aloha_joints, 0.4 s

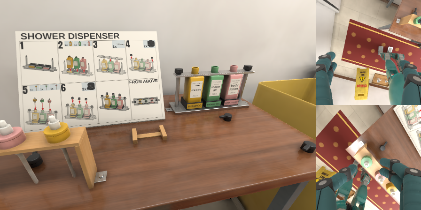R joints 106 6 -76 53 -85 89 -60, 474 144 180, 0 0 -100, 61 -79 0, 46, tips 0 -32 145, 12 31 146, -12 31 147. L joints 65 93 -21 111 -69 115 -47, 343 380 352, 0 0 -100, 0 -100 0, 126, tips 0 75 145, 12 -74 147, -12 -74 147. Torso joints 480. Base. Head -27 27. Camera 190 -41 265, 79 -40 -45, -45 -89 0
[1.129, 1.623, -0.370, 1.939, -1.198, 2.015, -0.822, 1.00, 0.000, 0.075, 0.145, 0.012, -0.074, 0.147, -0.012, -0.074, 0.147, 1.858, 0.110, -1.325, 0.922, -1.479, 1.550, -1.039, 0.36, 0.000, -0.032, 0.145, 0.012, 0.031, 0.146, -0.012, 0.031, 0.147, 0.480, 0.000, 0.000, 0.000, -0.471, 0.472]

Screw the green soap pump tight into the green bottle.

[1.130, 1.623, -0.370, 1.939, -1.199, 2.015, -0.821, 1.00, 0.000, 0.075, 0.145, 0.012, -0.074, 0.147, -0.012, -0.074, 0.147, 1.805, 0.116, -1.354, 0.998, -1.512, 1.500, -1.122, 0.37, 0.000, -0.032, 0.145, 0.012, 0.031, 0.146, -0.012, 0.031, 0.146, 0.480, 0.000, 0.000, 0.000, -0.471, 0.472]
